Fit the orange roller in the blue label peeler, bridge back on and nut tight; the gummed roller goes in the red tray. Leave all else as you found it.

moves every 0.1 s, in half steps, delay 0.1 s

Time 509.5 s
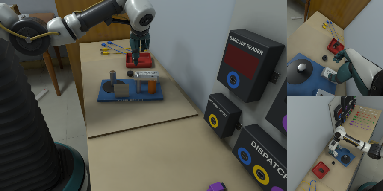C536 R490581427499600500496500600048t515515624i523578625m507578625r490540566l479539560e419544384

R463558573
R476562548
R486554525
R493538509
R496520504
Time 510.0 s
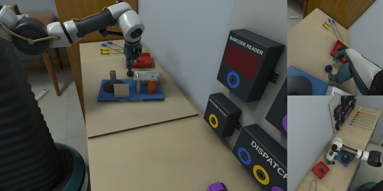C536 R485595438499600500497500600047t515515624i523578625m507578625r490540566l479539560e413547392

hold
R498498500
hold
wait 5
R500508500t500505500i500495500m500495500
R500518500
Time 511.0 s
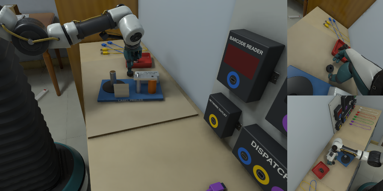C536 R485597438500600500497500600047t515516624i523577625m507578625r490540566l479539560e414547392

R498526500t500505500i500495500m500495500
R498526502t499505500i500495500m500495500
R498522502i500496500m500495500
R498512502t500504500i500496500m500495500
R498504500t500505500i500496500m500495500
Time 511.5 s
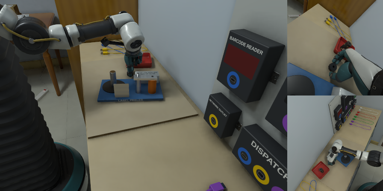C536 R485603438499600500497500600031t515523625i523569625m506569625r490540566l479539560e414546392

R498500500t500505500i500496500m500495500
R498498500t500505500i500495500m500495500
Rt500505498i500498499m500499499
Rt501513497i499495499m500496498r500501498l501501498
Rt502520494i499492498m499493497r500500497
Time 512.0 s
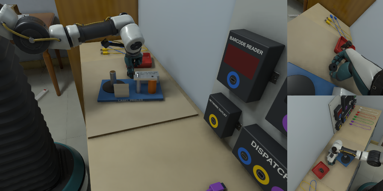C536 R485604438500600500497500600025t515526625i524566625m507565625r490540566l479539560e414546392

Rt502520494i499491497m499491497r500500497l501500497
R496492502t502520494i499489497m499490497r500500497l500500497
R496480502r500500497
R498454496500496498500r500500497l500500498
R501422484500490500500i498489497r500500497l500501498
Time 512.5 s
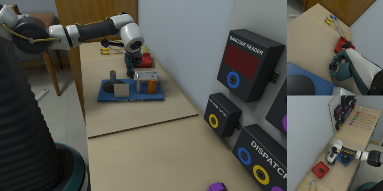C536 R485602438500600500496500600022t515528624i524566625m506564625r490540561l479540555e414547391

R509400463500482500500
R515396439500474500500r500501497l500501498
R522408416500468500500
R525420400500466500500l500501498
R526438392500464502500
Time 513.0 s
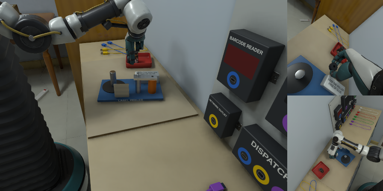C536 R489580424501600500476500597022t515528624i524566625m506564625r490541557l478541553e423540382

R524458394500464502500r499501499
R520482409500468502500
R514508435498472500500
R508520461498480500500r500502499l500500499
R499518484
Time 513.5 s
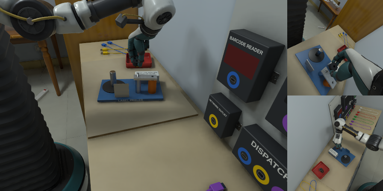C536 R495575402500600500450500587022t515528624i524566625m506564625r490542556l478542551e432528376

R496508496
hold
hold
R498496502
hold
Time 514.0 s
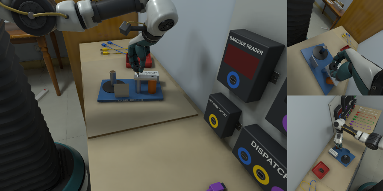C536 R495577400500600500449500586022t515528624i524566625m506564625r490543555l478542551e433527376

hold
hold
hold
R494496501
hold
R494496501
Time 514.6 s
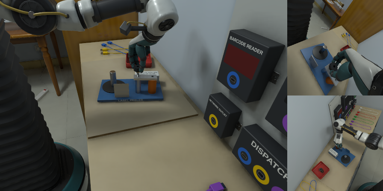C536 R495577400500600500449500586022t515528624i524566625m506564625r490543555l478542551e432527376

hold
hold
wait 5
R498498502
R498502502
R496506504
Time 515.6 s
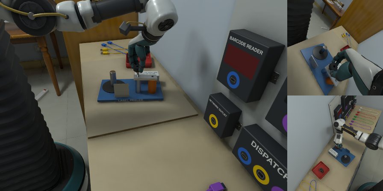C536 R495578401500600500449500586022t515528624i524566625m506564625r490543555l478542551e433527376

R496508502
R496510502
R496508500i498488496m501491496
R494508501
R496506500
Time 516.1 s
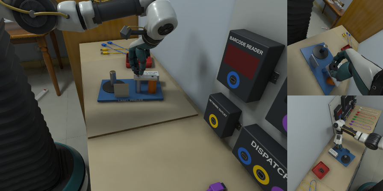C536 R495581401500600500449500586022t515528624i524566625m506564625r490543555l478542551e433527376

hold
hold
hold
R496496500500522500500
R496496500500546500500
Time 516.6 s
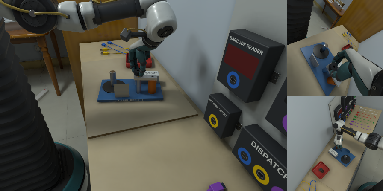C536 R495582401500600500449500586022t515527624i524565625m507564625r490543555l478542551e432529375

R496496500500558498500
R496496502500564498500
R496498502500580500500
R496498502500596500500
R494498501500608500500
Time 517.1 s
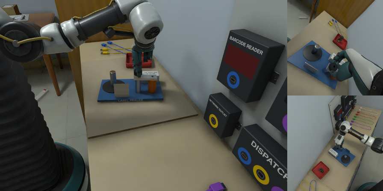C536 R495582401500600499506501600022t514527624i524565625m507564625r490543555l478542551e418548363

R494498501500612498500t505520494i498490497m499492497
R496498504500616498500
R496498504500616500500
R496498504500616500500
R496498504500616500500
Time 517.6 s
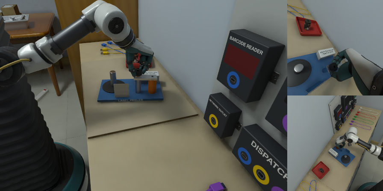C536 R495582400500600500587500549023t514528624i523565625m506564625r490543555l478542551e401560371

R496498504498616500500
R498498504498618500500
R498498504498616500500
R498498504498616502500
R498498504498616502500
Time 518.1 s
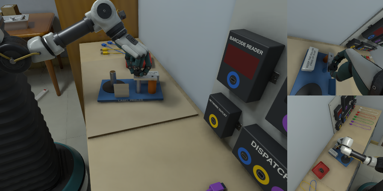C536 R495582400500600501587500452023t514528624i523566625m506564625r490543555l478542551e401557392

R498498504498616502500
R498496504498610502500
R500496504498602502500
R498496504498578502500
R498496502498542500500
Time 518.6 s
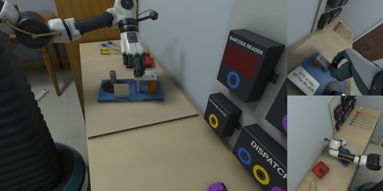C536 R495582401500600500512500401023t514528624i523566625m506564625r490543555l478542551e416539401

hold
Rt506520494m500491497
hold
Rt504515496i499492498m500493498
Rt501505499i500497499m500498499
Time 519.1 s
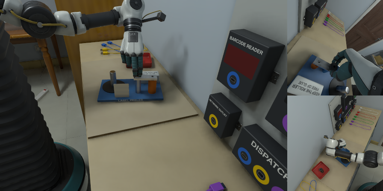C536 R495582400501600500501500400023t515527624i523566625m506564625r490543555l478542551e417537402

R500496502500492502500t499499500i500501500m500501500
R500496502500460502500t500497500i500503500m500503500
R498496502500424502500t500496500i500505500m500505500
R496498504500400500500
R496496502500390500500i500501500
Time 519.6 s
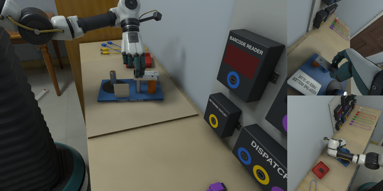C536 R495582401500600500535500406031t514523624i523570625m506569625r490543555l478542551e409548398

R496496500500386500500m500502500r500498504l501499503
R496494500500386500500t501499500i500500501l500499503
R498496502500386500500i500501500r500498507l501498506
R498496500500386498500t501500500r500500504l500499503
R498496500500386498500r500500504
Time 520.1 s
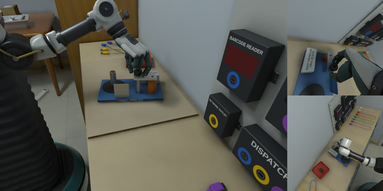C536 R495582401499600500598501479034t515522624i523571625m506571625r490541561l478540555e398561383

R498496502500384500500r500500502l500500502
R498494502500384500500r500500502
R498496502502384500500r500500502
R498496502502384502500l501500502
R498496500502386502500r500499501
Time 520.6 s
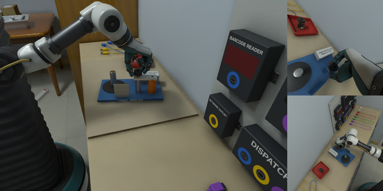C536 R495582401501600499570500572034t515522624i523571625m506571625r490541565l478539558e408556363

R498494500502386502500r500499501
R498494500502388502500
R498494502500400502500
R498494502500420500500
R496494502500432500500
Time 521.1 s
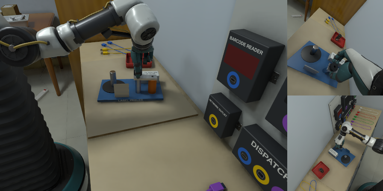C536 R495582401500600499484501599034t515522624i523571625m506571625r490540566l479539559e425539369

R496494500500440500500
R496494500500460500500
hold
hold
hold
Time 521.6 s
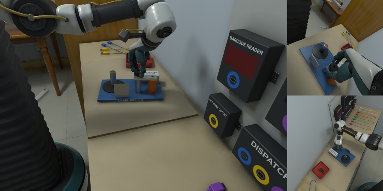C536 R495582401500600500451500587034t515522624i523571625m506571625r490540566l479539559e432529376

Rt500505500i500496500m500496500
R496496502
Rt500505500i500496500m500496500
R496496502500506500500t500499500i500496500m500496500
R496496502500528500500i500496500m500496500
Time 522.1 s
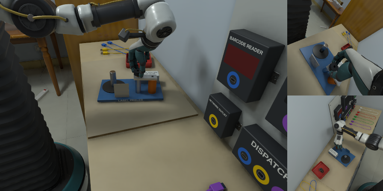C536 R495582401500600500452500588027t515525625i524567625m506567625r490540566l479539559e431529375

R496498500500550500500i500501500m500495500
R496498500500562500500t501509498i500498499m500498499r500500499
R496498500500578500500t501517496i499495498m500495497r500500497l500500497
R498498500500594500500t502522494i499491498m499491496
R496496502500606498500m499490496r500500497
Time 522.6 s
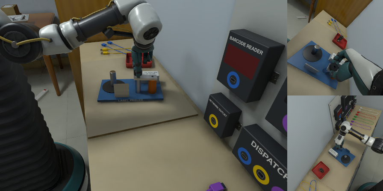C536 R495582401499600499510501600024t515527624i524565625m506566625r490540564l479539557e419547364

R498496502500612498500r500500497l501501498
R498496502500616500500t502518495m500489496r500500497l501501498
R498496502500616500500r500500497l501501498
R498496502500616500500r500500497l500500498
R498496502498614500500
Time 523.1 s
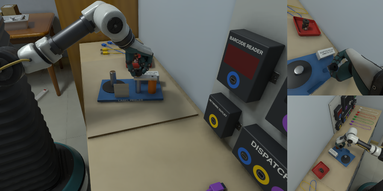C536 R495582401499600501589500546023t515527624i524565625m507566625r490540560l479541554e402560369

R498498502498616500500r500501497l500500498
R496498502498616500500
R496496502498616500500
R498498502498616502500i498491497r499501499l500501499
R498498502498614502500
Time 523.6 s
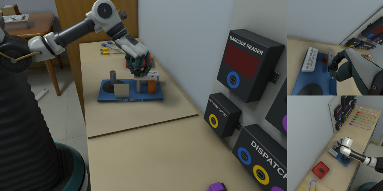C536 R495582401500600501586500449023t515527624i524565625m507566625r490541557l479541552e400558391

R496496502498616502500
R496496502498612502500m499490496r500502499
R496496502498608500500
R496496502498590500500
R494496501500554500500
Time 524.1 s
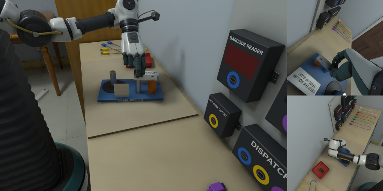C536 R495582401500600499510499400023t515528624i523565625m506566625r490543556l478542551e416540401

hold
hold
R496496502t500517495i499492498m500491497
R496496502500492500500t500508498i500496499m500496499
R496496502500460500500t500499500i500501500m500501500
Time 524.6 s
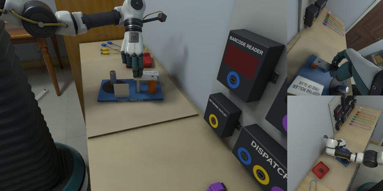C536 R495582401500600500502500400024t516527624i524566625m506566625r490543556l478542551e417537402

R496496502500426500500t500497500i500503500m500503500
R496496502500404500500t499495500i500504500m500504500
R498496500500392500500
R498498500500386500500
R498498500500386498500
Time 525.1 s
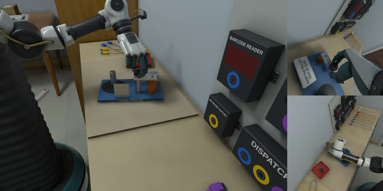C536 R495582401499600500574501433033t516522624i524570625m506570625r490543556l478542551e402555394

R498496500500386498500m500501500r500499502l500499503
R498496500500386500500i500501500r500498506
R498496500500384500500t499500500r500499504l501497504
R498496502500384500500r500497504l501499504
R498496502502386500500r500498504l501499504
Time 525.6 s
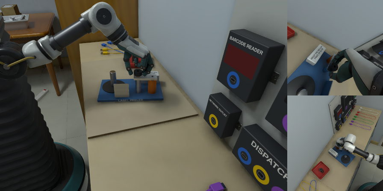C536 R495582400500600499596500527034t515522624i524571625m506571625r490541561l479539556e400561374

R498496502502386500500
R498496500502386502500l500500502
R498496500502384502500r500500502
R498496500502386502500l500500501
R498496502502388502500r500501501
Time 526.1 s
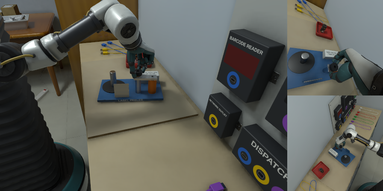C536 R495582400500600499528501596035t515522624i524571625m506571625r490539565l478539559e415550362

R498494502502400502500r500501501
R498494502502416500500
R496494500500430500500
R496494500500438500500
R496494500500458500500
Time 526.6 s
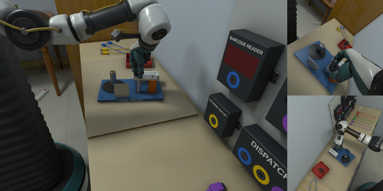C536 R495582401500600500458500591035t515522624i524571625m506571625r490540566l479539559e430532374

hold
hold
hold
hold
R496496502t500505500i500496500m500495500
hold
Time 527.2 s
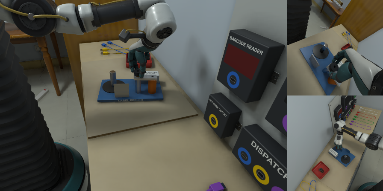C536 R495582400500600500451500587034t515522624i524571625m506571625r490540566l479539559e432528376

Rt500505500i500496500m500495500
R496496502500506498500t500499500i500496500m500495500
R496496502500526498500i500496500m500495500
R496496500500548500500i500498500m500494500
R496496498500562500500t501509498i499498499m500498498r500500499
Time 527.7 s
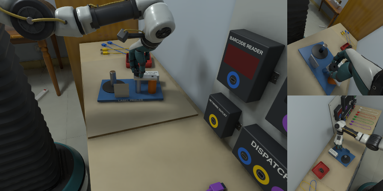C536 R495582401500600500461500592026t515523625i524565625m506564626r490540566l479539559e428535371

R496498500500574500500t502518496i499495499m500495497r500500497l501500498
R496498500500592500500t503523493i499492497m500491495
R496496502500606500500t503521495r500500497l501500497
R496496502500612500500t503520494i498491497m500489495r500500497
R496496504500614498500r500500497l501500497
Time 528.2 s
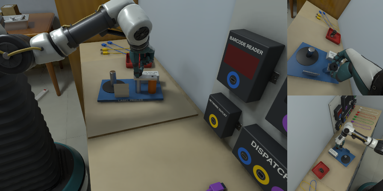C536 R495582400499600500536501593024t514527624i524565625m506565625r490540563l479539557e411553361

R496496504500614498500r500500497
R496496504500616498500
R498496504498616500500t504520495m499489496r500501497l500500498
R498496504498616500500
R498496504498616500500
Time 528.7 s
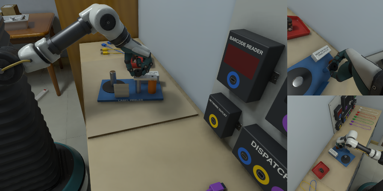C536 R495582400499600501598500520024t514527624i523565625m506565625r491540559l479539553e399561378

R498496502498618500500t504520494r499501498l500501499
R498496504498616500500
R498496504498616500500
R498496504498616502500r500501499l500501499
R498496504498614502500
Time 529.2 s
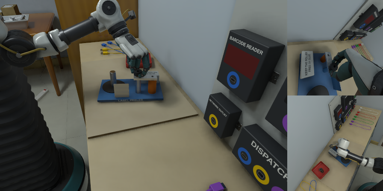C536 R495582400500600501568501427023t515527624i523566625m506564625r490541557l479540552e405552396

R498496504498606502500
R498496502498592502500
R498496502498558502500
hold
hold
